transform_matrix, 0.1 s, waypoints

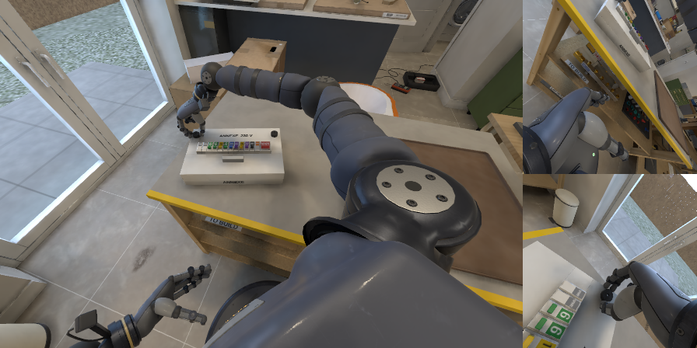R 664 -244 79, 0 -1 -100, 66 75 -1, 25, tips 15 26 124, 24 65 126, 6 67 125, -10 40 66, -21 39 59. L 236 10 23, -60 -78 -18, -76 49 42, 96, tips 15 12 123, 21 -106 124, 4 -106 125, -13 -107 122, -28 -104 102. Base. Head -43 53. Camera 105 -51 545, 44 -41 -80, -68 -73 0
right matrix: -0.750 0.661 -0.003 0.664 0.661 0.750 -0.006 -0.244 -0.002 -0.007 -1.000 0.079; gripper: 0.025; thumb: 0.015 0.026 0.124; index: 0.024 0.065 0.126; middle: 0.006 0.067 0.125; ring: -0.010 0.040 0.066; little: -0.021 0.039 0.059
left matrix: 0.240 -0.765 -0.597 0.236 -0.387 0.489 -0.782 0.010 0.890 0.419 -0.178 0.023; gripper: 0.096; thumb: 0.015 0.012 0.123; index: 0.021 -0.106 0.124; middle: 0.004 -0.106 0.125; ring: -0.013 -0.107 0.122; little: -0.028 -0.104 0.102
base: 0.000 0.000 0.000
head: -0.748 0.919

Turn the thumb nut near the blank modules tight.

right matrix: -0.861 0.509 -0.002 0.664 0.509 0.861 -0.006 -0.243 -0.002 -0.007 -1.000 0.079; gripper: 0.020; thumb: 0.015 0.029 0.124; index: 0.024 0.062 0.126; middle: 0.006 0.064 0.125; little: -0.021 0.040 0.059
left matrix: 0.240 -0.765 -0.598 0.236 -0.387 0.489 -0.782 0.009 0.890 0.419 -0.178 0.024
base: 0.000 0.000 0.001
head: -0.747 0.919
